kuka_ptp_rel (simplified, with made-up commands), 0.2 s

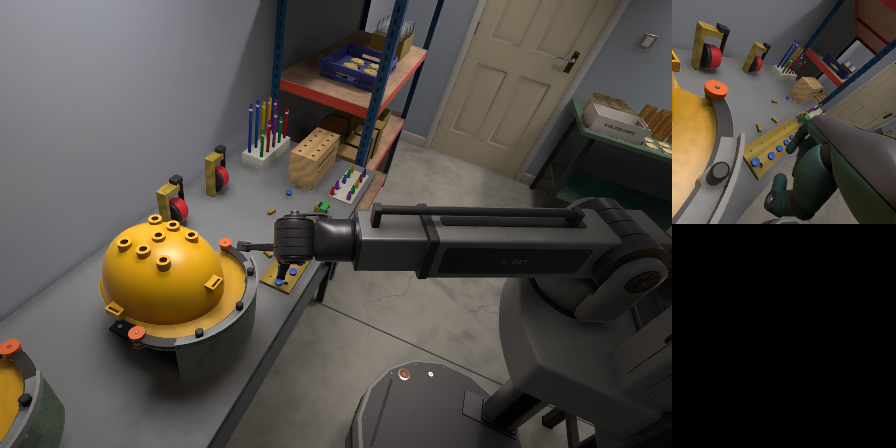R joints -26 84 90 -39 -88 98, 617 147 156, 2 -4 -100, 36 -93 5, 15, tips 17 24 104, 17 71 105, 7 37 87, -9 31 78, -18 32 70. Torso joints 689. Base. Camera 395 671 782, 18 -74 -65, -91 -38 18

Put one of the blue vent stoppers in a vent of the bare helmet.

PTP_REL {A1 2.02, A2 -3.81, A3 -19.3, A4 -0.71, A5 8.59, A6 -4.66}
GRIP(14.5)
